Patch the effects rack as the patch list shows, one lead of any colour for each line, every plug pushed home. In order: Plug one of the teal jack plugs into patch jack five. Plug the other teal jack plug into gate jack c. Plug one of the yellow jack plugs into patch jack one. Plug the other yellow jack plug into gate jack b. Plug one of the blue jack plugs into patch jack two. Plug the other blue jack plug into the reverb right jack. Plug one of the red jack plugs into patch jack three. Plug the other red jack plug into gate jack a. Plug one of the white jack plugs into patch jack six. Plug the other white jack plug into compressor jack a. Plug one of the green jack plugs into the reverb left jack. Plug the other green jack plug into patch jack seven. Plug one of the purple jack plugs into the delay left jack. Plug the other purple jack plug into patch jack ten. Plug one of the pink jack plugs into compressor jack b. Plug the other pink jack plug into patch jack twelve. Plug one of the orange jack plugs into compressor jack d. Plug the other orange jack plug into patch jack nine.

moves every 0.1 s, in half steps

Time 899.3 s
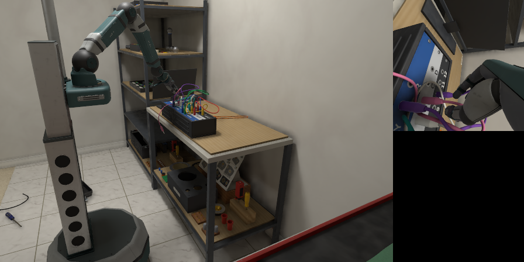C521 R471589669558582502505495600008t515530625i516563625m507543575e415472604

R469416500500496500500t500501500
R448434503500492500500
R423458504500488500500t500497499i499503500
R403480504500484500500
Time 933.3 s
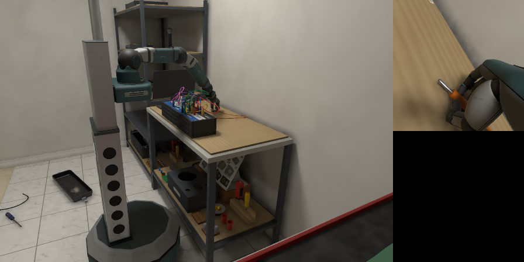C521 R540635716506600500561496579002t518534606i518558607m506544565e478526640

R500474500m500501498
R500468500
R500462500
R500470500
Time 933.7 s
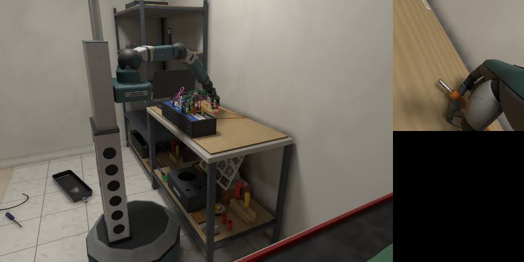C521 R540629716507600500561496579002t518534605i518558608m506545563e477520639

hold
hold
hold
R497472505502504502500
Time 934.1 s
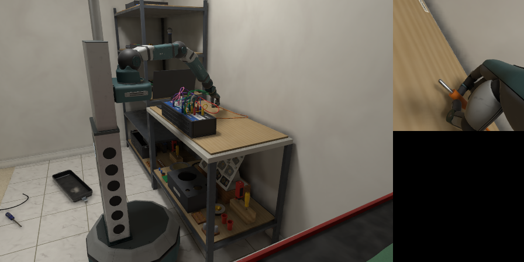C521 R540627716506600500561496579002t518534605i518558608m506545563e477519639

R493442513505506505500
R490422518507508506500
R488422518507508508500
R487418522505508507500
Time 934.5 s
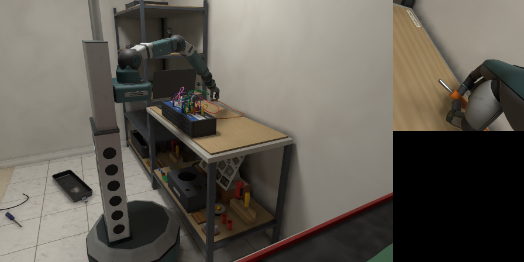C521 R538613719503600504565495576002t518534605i518558608m506545563e475509639

R484416525505508507500
R480412528507506508500
R479412532507506508500
R478412534507506508500
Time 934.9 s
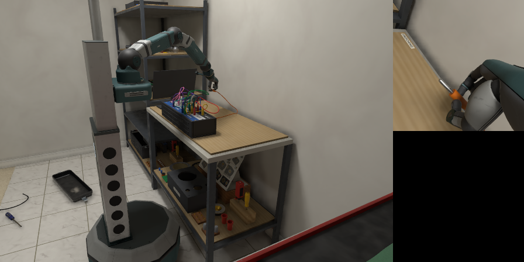C521 R534596725498600508569496573002t518534605i518558608m506545563e471499638

R476412534507506508500
R474410533507506508500
R474410533507504506500
R475410531505504505500
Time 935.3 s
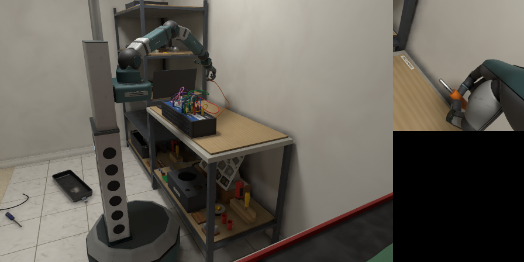C521 R529577732494599513572496569002t518534605i518558608m506545563e467491637

R473410531505504507500
R471410529505504505500
R470412524505502505500
R469414522505502505500
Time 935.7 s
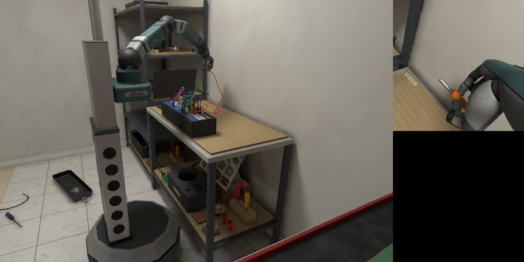C521 R524561737490598516573496568002t518534605i518558608m506545563e462485636

R467416521
R469418520503500503500
R470420518503500503500
R467420511503500503500
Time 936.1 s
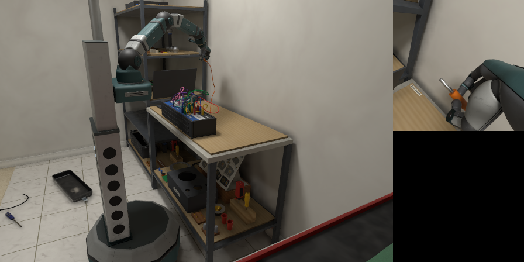C521 R517542742488597520574496567002t518534605i518558608m506545563e458480635

R467424501
R468428489502498502500
R467434481
R466440476500498500500
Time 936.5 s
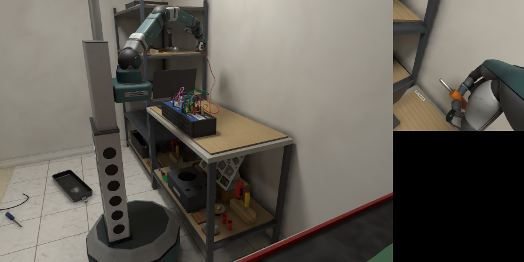C521 R510527740486597521574496568002t518534605i518558608m506545563e454473631

R470446477500498500500
R483466484
hold
R500500500
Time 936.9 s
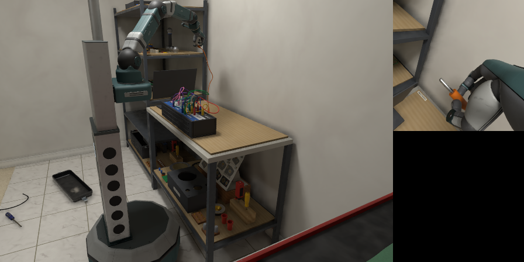C521 R506520737486597521573496568002t518534605i518558608m506545563e451467627

hold
hold
hold
hold
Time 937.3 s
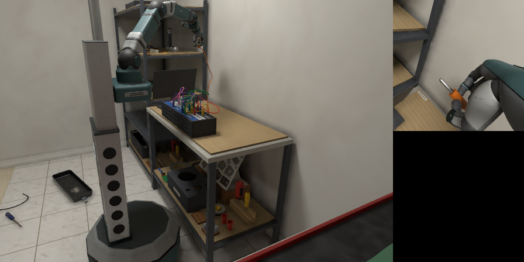C521 R506520737486597521573496568002t518534605i518558608m506545563e451468627

hold
hold
hold
hold
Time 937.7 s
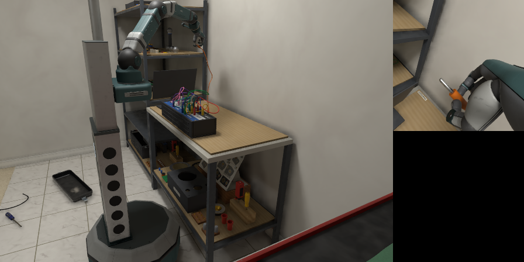C521 R506520737486597521573496568002t518534605i518558608m506545563e451468627

hold
hold
R486500519502498500500
R471500541503496503500
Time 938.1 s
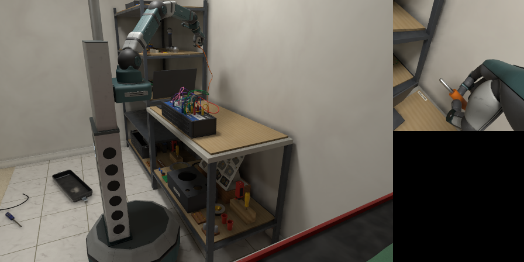C521 R505520738486597521573496568002t518534605i518558608m506545563e451468628

R463500556
R461500557503498505500
R460500555505498505500
R458500554505498503500
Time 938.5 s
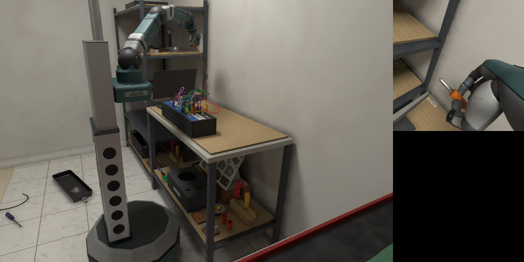C521 R497520750482596523571497570002t518534605i518558608m506545563e450475635

R458500554505498503500
R458500552505498505500
R461500547505498505500
R464500541
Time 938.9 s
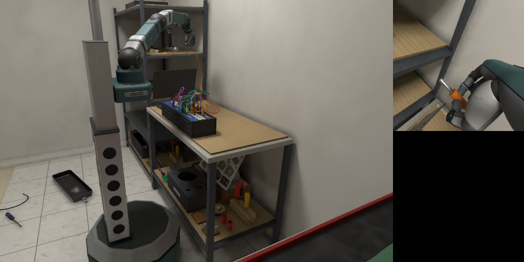C521 R489520760479594525570497571002t518534605i518558608m506545563e449483642

R476500526t501505498i502492496
R490500510502500500500
hold
hold
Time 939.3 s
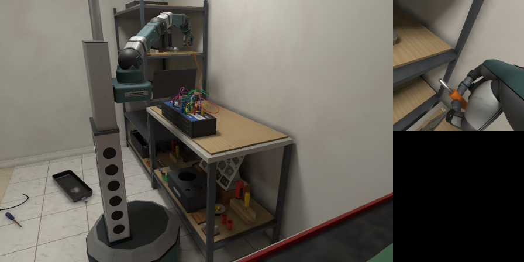C521 R486520764478594527570496571002t518534606i520557608m506545563e448487645

hold
hold
hold
hold
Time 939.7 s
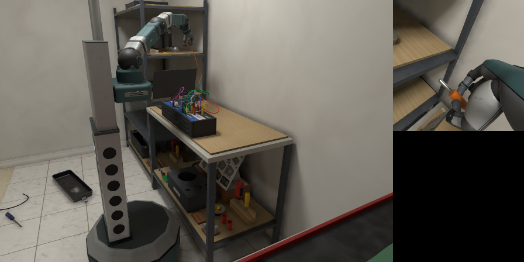C521 R485520764478594527570496571002t518534606i520557608m506545563e448487645

R501500496498498498500
R507510477494490490500
R514522454487482483500
R517528438484476478500
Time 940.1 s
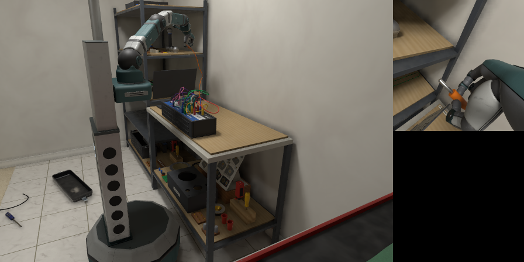C521 R487523759482596522565495576002t518534606i520557608m506545563e448481642

R516530436483472476500
R515530440483472476500
R515530442485472476500
R512528445487470475500
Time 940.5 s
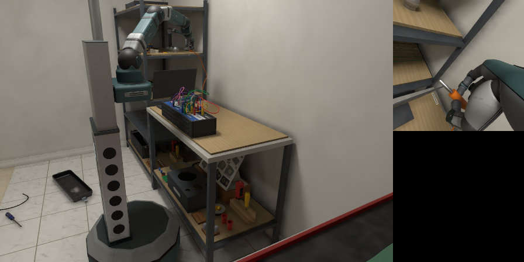C521 R491529747496600509548494588002t518534606i520557608m506545563e447472634

R508526446489470475500
R505524450489470475500
R504524454491472474500
R503524456491472474500
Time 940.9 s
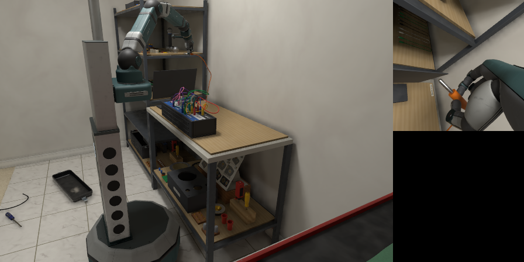C521 R492534736514599503527493596002t518534606i520557608m506545563e445465627

R502524455491472474500
R502524455491472474500
R501522459493474474500
R500514473496482483500
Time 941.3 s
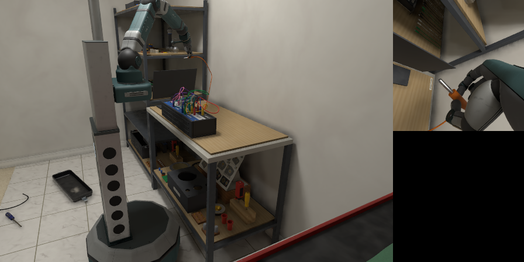C521 R493539728530596502509495599002t518534606i520557608m506545563e443460621

hold
hold
R502500500
hold
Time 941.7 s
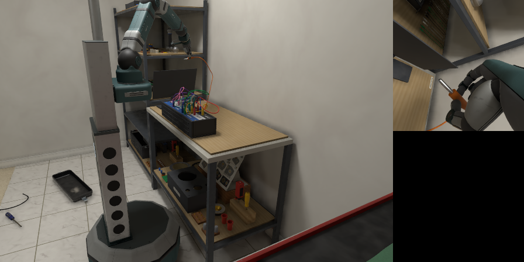C521 R493540726534594503503496600002t518534606i520557608m506545563e443459621

hold
hold
R500498498
hold
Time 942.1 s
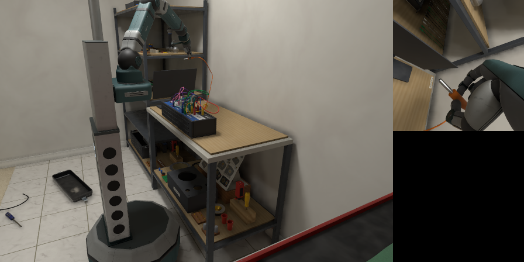C521 R493540726534594503503496600002t518534606i520557608m506545563e443459621

hold
hold
Rt501506498i500493496
B497500500
B487500500
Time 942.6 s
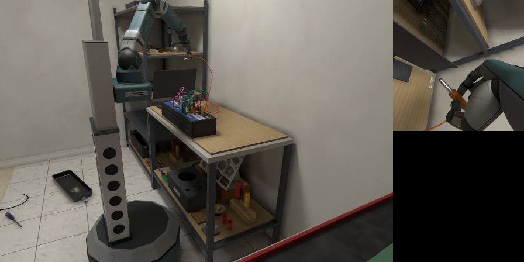C521 R493540726534594503503496600002t518534606i518557607m506545563e442459620

B472500500
B457500500
B446500500
B440500500
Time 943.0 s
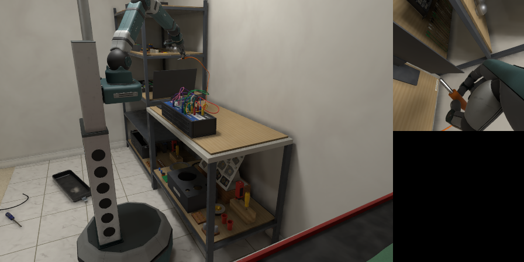C521 R482540720534594503503496600002t518534606i518557607m506545563e428459614

B437500500
B438500501
B443500501
B452500501
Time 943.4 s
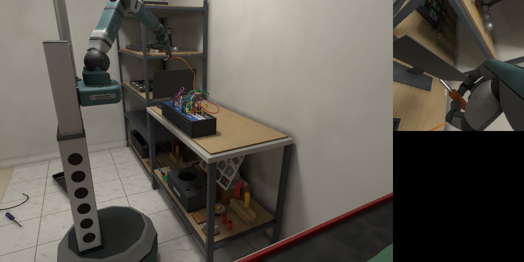C521 R456539708535594503503496600002t518534606i518557607m506545563e406459603

B465500500
B480500500
hold
hold
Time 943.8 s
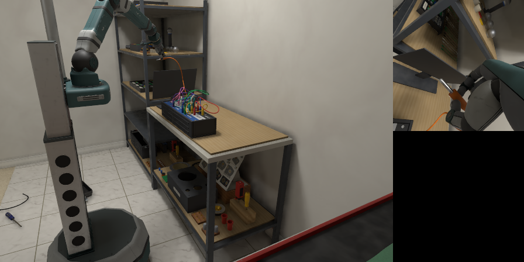C521 R447539704535594503503496600002t518534606i518557607m506545563e397459599

hold
hold
hold
hold
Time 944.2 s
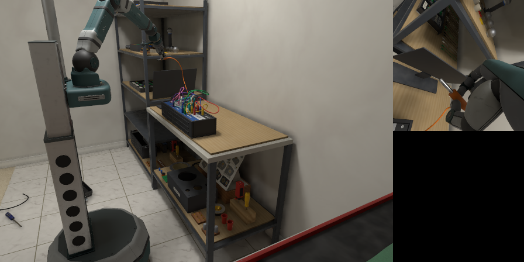C521 R447539704534594503503496600002t518534606i518557607m506545563e397459599

hold
hold
hold
hold
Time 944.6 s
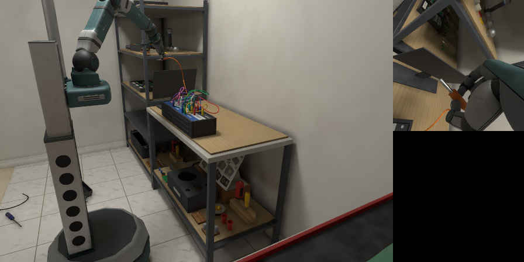C521 R447539704534594503503496600002t518534606i518557607m506545563e397459599

hold
hold
hold
hold
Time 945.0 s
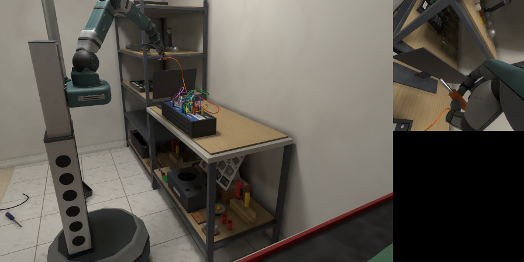C521 R448540704534594503503496600002t518534606i518557607m506545563e397459599

hold
hold
R487520483501496496500
R472542467499492494500
